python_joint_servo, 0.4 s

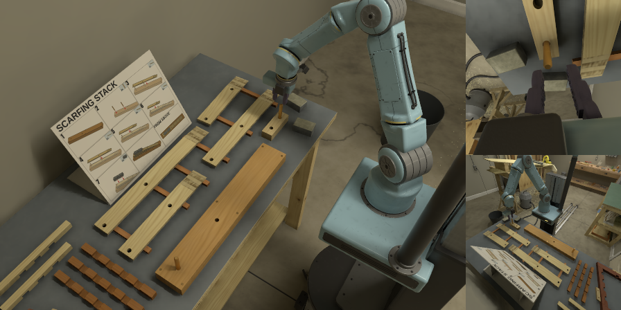R joints 31 29 24 115 -31 45 -97, 496 -103 118, 0 -1 -100, 100 0 0, 28. Torso joints 530. Base. Camera 27 914 1167, 35 -53 -77, -83 -55 0
arm.servo_j([0.545, 0.510, 0.412, 2.013, -0.534, 0.790, -1.697])
arm.gripper.move(0.028)
torso.move(0.530)
base.move(0.000, 0.000, 0.000)

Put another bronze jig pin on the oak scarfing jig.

arm.servo_j([0.536, 0.520, 0.406, 2.017, -0.537, 0.773, -1.683])
